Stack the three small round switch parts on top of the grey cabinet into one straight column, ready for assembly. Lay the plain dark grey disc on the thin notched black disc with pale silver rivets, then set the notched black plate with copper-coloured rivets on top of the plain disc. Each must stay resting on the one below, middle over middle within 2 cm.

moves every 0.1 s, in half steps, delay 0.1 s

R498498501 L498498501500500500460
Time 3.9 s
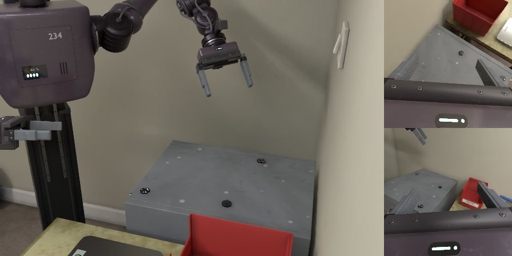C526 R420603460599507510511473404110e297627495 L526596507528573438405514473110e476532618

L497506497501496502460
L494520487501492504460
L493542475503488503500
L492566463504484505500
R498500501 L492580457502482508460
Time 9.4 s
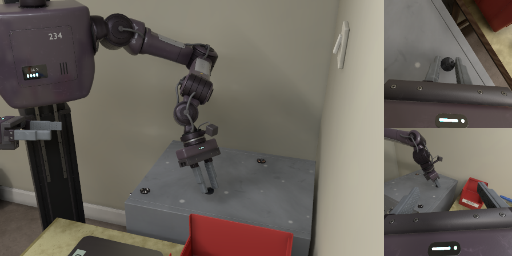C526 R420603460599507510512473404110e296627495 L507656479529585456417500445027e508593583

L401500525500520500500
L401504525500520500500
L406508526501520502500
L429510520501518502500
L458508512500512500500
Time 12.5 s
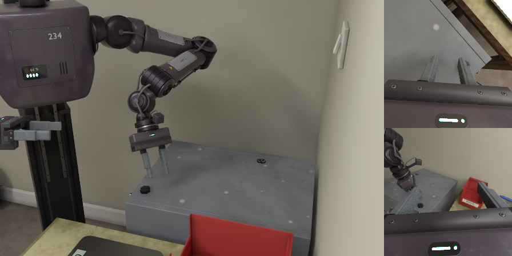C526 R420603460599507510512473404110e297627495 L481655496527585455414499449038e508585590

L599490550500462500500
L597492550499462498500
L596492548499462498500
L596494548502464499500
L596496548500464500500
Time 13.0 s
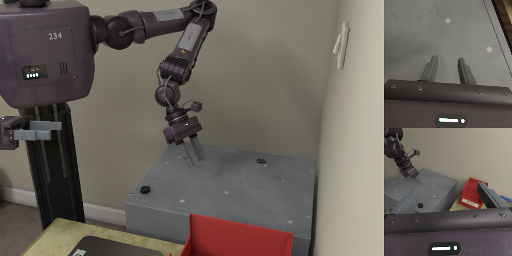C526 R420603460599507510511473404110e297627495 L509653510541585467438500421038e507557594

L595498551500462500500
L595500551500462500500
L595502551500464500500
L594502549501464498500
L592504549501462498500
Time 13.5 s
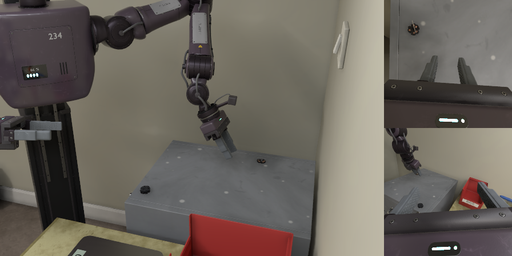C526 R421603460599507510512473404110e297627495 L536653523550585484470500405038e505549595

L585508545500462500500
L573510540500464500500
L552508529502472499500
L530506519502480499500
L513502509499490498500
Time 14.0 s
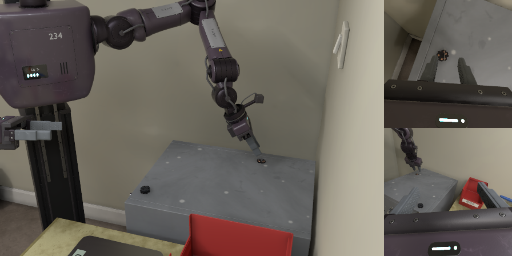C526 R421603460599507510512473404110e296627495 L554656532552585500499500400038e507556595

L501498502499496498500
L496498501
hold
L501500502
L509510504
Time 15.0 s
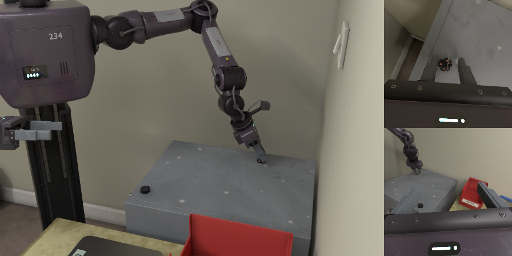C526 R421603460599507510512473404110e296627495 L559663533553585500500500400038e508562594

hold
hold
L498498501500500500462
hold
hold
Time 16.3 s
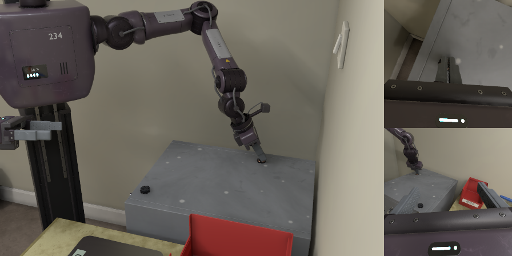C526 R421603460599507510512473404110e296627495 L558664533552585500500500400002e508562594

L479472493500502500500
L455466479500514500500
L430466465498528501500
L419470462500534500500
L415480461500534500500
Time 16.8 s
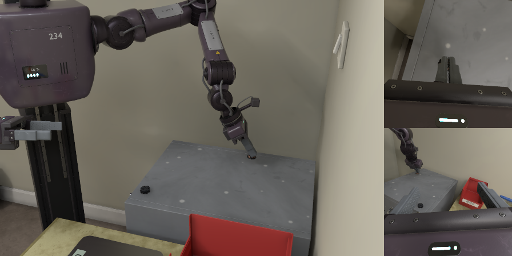C526 R420603460599507510512473404110e296627495 L545656526552585491482500402002e506553595

L414486459500534500500
L414488459500536500500
L414490459498536501500
L412494460498534501500
L412496460500534500500
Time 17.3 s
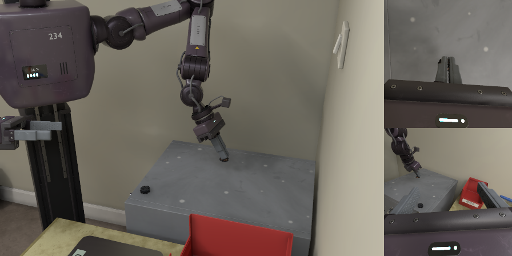C526 R421603460599507510512473404110e297627495 L521653515546585474451500413002e506552595

L414496459500534500500
L414496459500534500500
L412498458500536500500
L410500460498536501500
L413500462498534501500
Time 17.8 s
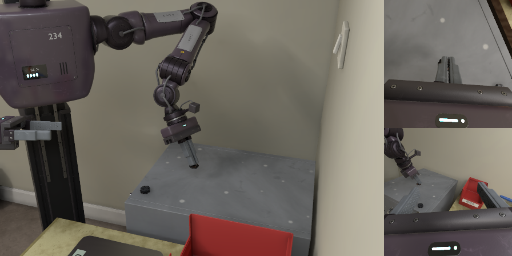C526 R421603460599507510512473404110e297627495 L497653503535585460425500434002e508566594

L412502460500534500500
L415504461500532500500
L436506472500526500500
L463506485500520500500
L482502495
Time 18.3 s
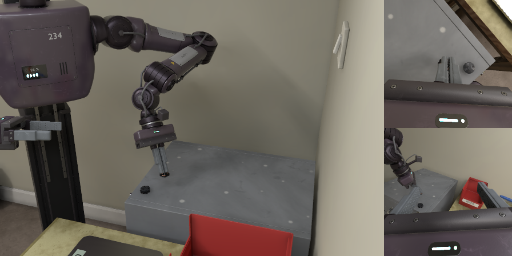C526 R420603460599507510512473404110e297627495 L478654495523585452410500457002e507587590

L494500500
hold
hold
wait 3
L501500502
hold
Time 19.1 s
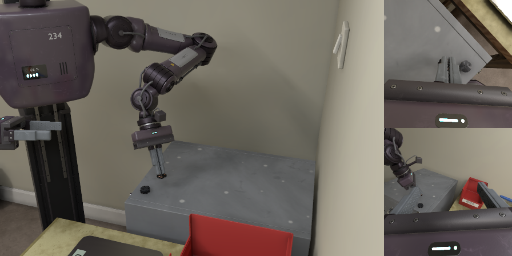C526 R420603460599507510512473404110e297627495 L477655494522585452409500458002e507587590

hold
L499498502500502500500
hold
L486502495500500500500
L463506485
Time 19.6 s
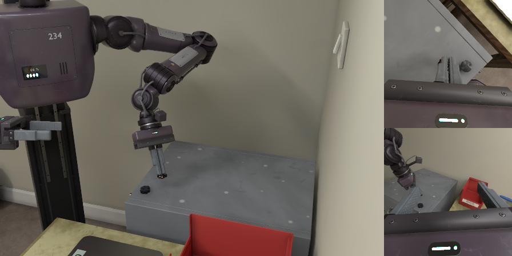C526 R420603460599507510512473404110e297627495 L477655494522585452409500458002e507589589

L450510478
L450516478
L463520485
L478518494
L489512499
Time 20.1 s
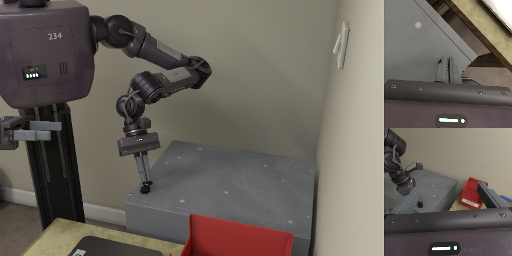C526 R420603459599507510511474404110e296627495 L466659489522585452409500458002e501607580

L497508503
L501504502500500500524
hold
hold
hold
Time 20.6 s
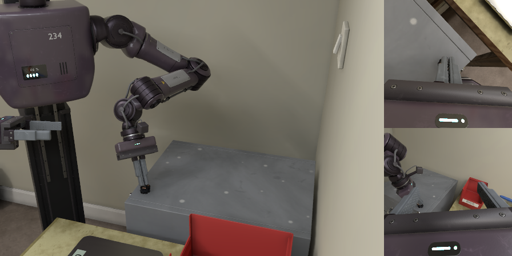C526 R420603460599507510512473404110e296627495 L466661489522585452409500458004e501607580

hold
hold
hold
hold
L501482502e504502484
L507462502e512496470
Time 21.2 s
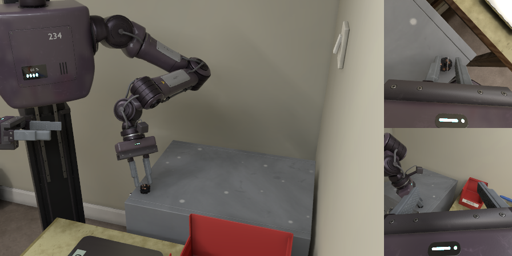C526 R420603460599507510512473404110e296627495 L466660489522585452409500458026e501607580

L533446507e535450484
L561438518500500500534e547394527
L582450527e534358570
L592464526e509346585
L592474524
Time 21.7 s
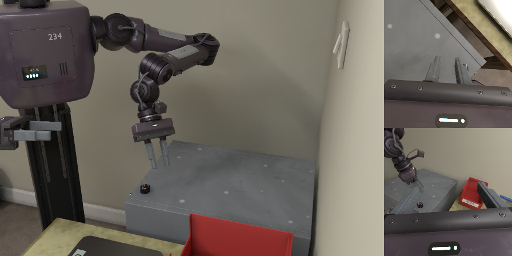C526 R421603460599507510512473404110e297627495 L484646494522585452409499458039e509578589

L583480521
L560486515
L536494509
L516496504
hold
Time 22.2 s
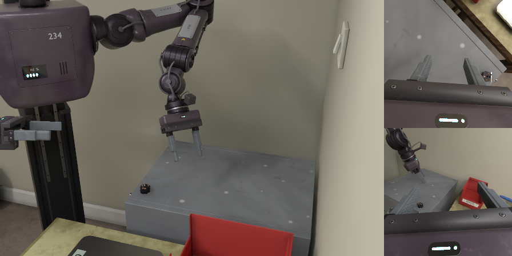C526 R420603460599507510511473404110e296627495 L498643497521585452409499458060e506555597

hold
hold
L499500502
hold
hold
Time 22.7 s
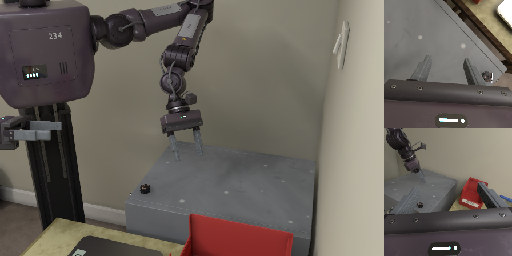C526 R420603460599507510512473404110e296627495 L498643497521585452409499458060e506555597

hold
hold
hold
hold
hold
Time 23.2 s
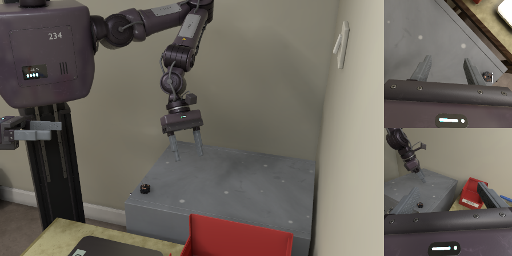C526 R421603460599507510512473404110e297627495 L498643497521585452409499458060e506555597

done
